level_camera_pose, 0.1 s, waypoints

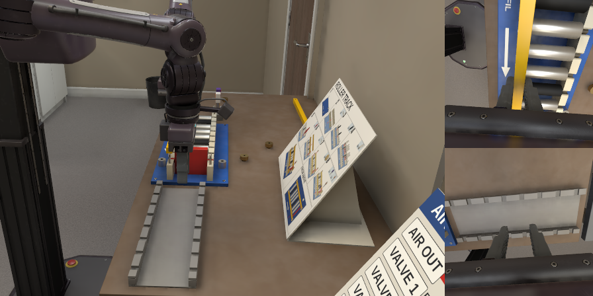R -70 429 807, 0 100 0, -1 0 -100, 33. L -123 471 1246, 0 100 -3, 100 0 -1, 15. Base. Camera 573, 1 42 91, 100 -3 0
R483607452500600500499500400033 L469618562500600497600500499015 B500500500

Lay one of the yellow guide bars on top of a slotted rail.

R483607452500600500498500400033 L469618561499600496600501499000
